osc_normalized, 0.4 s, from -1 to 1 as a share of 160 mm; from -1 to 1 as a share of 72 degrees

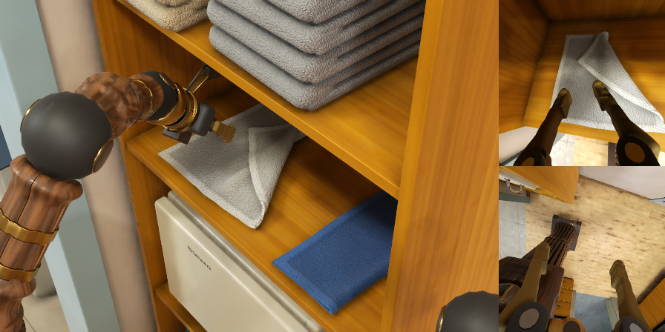R 388 -194 1401, 0 0 -100, 0 -100 0, 100. L 577 447 1331, 63 19 -75, 30 -95 1, 37. Camera 27 -363 2137, 45 58 -68, 77 -63 -4

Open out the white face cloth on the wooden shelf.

[0.000, 0.000, 0.000, 0.000, 0.000, 0.000, -1.00, -0.001, 0.017, -0.002, 0.004, 0.005, 0.004, 0.26]
